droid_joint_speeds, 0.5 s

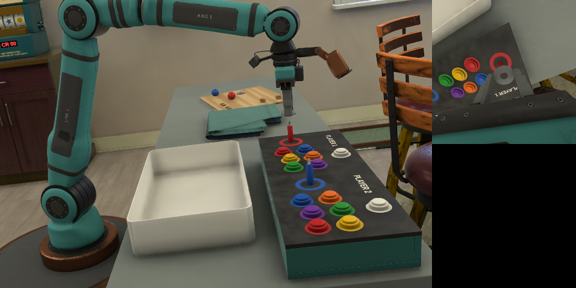R joints 24 14 88 0 77 -3, 740 -295 902, 0 1 -100, 36 93 1, 40. Base. Camera 393 -1473 1238, 11 94 -32, 98 -16 -12

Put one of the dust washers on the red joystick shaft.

[0.00, 0.01, 0.03, -0.01, -0.03, -0.01, 0.66, 0.000, 0.000, 0.000]
